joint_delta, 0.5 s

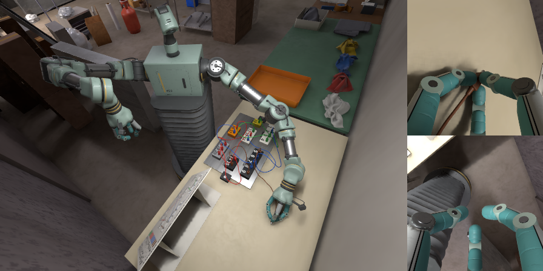R joints 127 30 -104 104 -92 106 -54, 436 -120 354, 0 0 -100, 0 -100 0, 23, tips 0 -19 146, 17 9 147, -17 10 147. L joints 53 58 -73 50 -45 37 -86, 641 510 18, 74 -33 -59, 54 -23 81, 9, tips 0 15 146, 11 0 143, -12 0 143. Torso joints 391. Base. Camera 858 308 947, -58 -15 -80, -12 99 -10

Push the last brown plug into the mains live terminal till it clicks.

R500500500500500500500501t500500500i500500500m500500500 L634584413634393496683491t500499499i483503491m516503491 B500500500
